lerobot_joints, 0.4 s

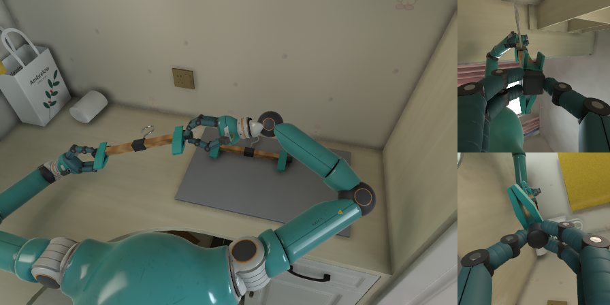R joints 114 92 -49 118 156 -44 -24, 438 -55 317, 2 96 -27, 33 25 91, 13, tips 0 -14 145, 12 16 146, -12 18 146. L joints 27 87 -4 103 25 76 -109, 439 272 213, 1 -88 48, 2 48 88, 20, tips 0 19 145, 12 -19 146, -12 -19 146. Torso joints 271. Base. Camera -222 -209 987, 67 5 -74, 6 -100 -1
{"right_j1.pos": 113.5, "right_j2.pos": 91.9, "right_j3.pos": -48.7, "right_j4.pos": 118.4, "right_j5.pos": 155.9, "right_j6.pos": -43.6, "right_j7.pos": -24.4, "right_grip.pos": 11, "right_thumb_x.pos": 0.0, "right_thumb_y.pos": -13.6, "right_thumb_z.pos": 145.0, "right_index_x.pos": 11.5, "right_index_y.pos": 16.3, "right_index_z.pos": 145.9, "right_middle_x.pos": -11.5, "right_middle_y.pos": 17.5, "right_middle_z.pos": 146.0, "left_j1.pos": 27.1, "left_j2.pos": 87.4, "left_j3.pos": -3.7, "left_j4.pos": 103.1, "left_j5.pos": 25.1, "left_j6.pos": 76.2, "left_j7.pos": -108.8, "left_grip.pos": 16, "left_thumb_x.pos": 0.0, "left_thumb_y.pos": 18.9, "left_thumb_z.pos": 145.0, "left_index_x.pos": 11.5, "left_index_y.pos": -18.6, "left_index_z.pos": 146.0, "left_middle_x.pos": -11.5, "left_middle_y.pos": -18.8, "left_middle_z.pos": 146.2, "t1.pos": 270.7, "forward.pos": 0.0, "left.pos": 0.0, "turn_left.pos": 0.0}

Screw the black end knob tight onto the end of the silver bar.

{"right_j1.pos": 123.9, "right_j2.pos": 93.7, "right_j3.pos": -58.7, "right_j4.pos": 119.7, "right_j5.pos": 155.5, "right_j6.pos": -42.4, "right_j7.pos": 30.3, "right_grip.pos": 0, "right_thumb_x.pos": 0.0, "right_thumb_y.pos": 9.3, "right_thumb_z.pos": 134.0, "right_index_x.pos": 11.5, "right_index_y.pos": -2.7, "right_index_z.pos": 137.9, "right_middle_x.pos": -11.5, "right_middle_y.pos": -2.5, "right_middle_z.pos": 138.0, "left_j1.pos": 27.4, "left_j2.pos": 86.9, "left_j3.pos": -4.0, "left_j4.pos": 103.3, "left_j5.pos": 25.3, "left_j6.pos": 76.1, "left_j7.pos": -109.0, "left_grip.pos": 4, "left_thumb_x.pos": 0.0, "left_thumb_y.pos": -7.2, "left_thumb_z.pos": 132.0, "left_index_x.pos": 11.5, "left_index_y.pos": 1.3, "left_index_z.pos": 139.0, "left_middle_x.pos": -11.5, "left_middle_y.pos": -1.9, "left_middle_z.pos": 140.6, "t1.pos": 271.4, "forward.pos": -0.1, "left.pos": -0.1, "turn_left.pos": 0.0}
